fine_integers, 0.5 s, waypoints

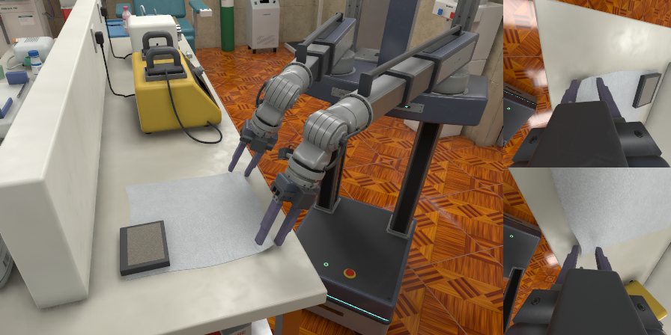R 600 -221 28, 6 -41 -91, 48 -79 38, 32. L 786 -46 30, 34 -24 -91, 72 -55 42, 36. Camera 1272 172 552, -73 -39 -55, -48 88 1
60004,-22144,2840,26287,6961,-620,3238,78573,-4551,2952,24597,12152,2874,3601

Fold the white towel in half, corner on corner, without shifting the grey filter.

60263,-22125,3200,25565,8320,719,3238,78786,-4678,3304,24374,11108,59,3600
